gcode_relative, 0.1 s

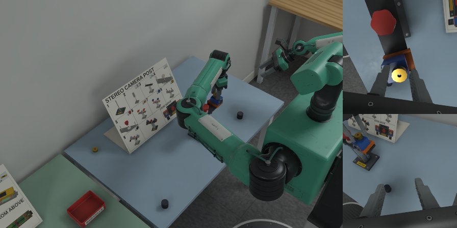R 472 -445 258, 59 46 -67, 61 -79 0, 54. L 574 -208 205, 0 0 -100, 89 -45 0, 36. Base. Camera -154 943 1444, 46 -53 -71, -75 -66 0

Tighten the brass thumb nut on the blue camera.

G4 P0
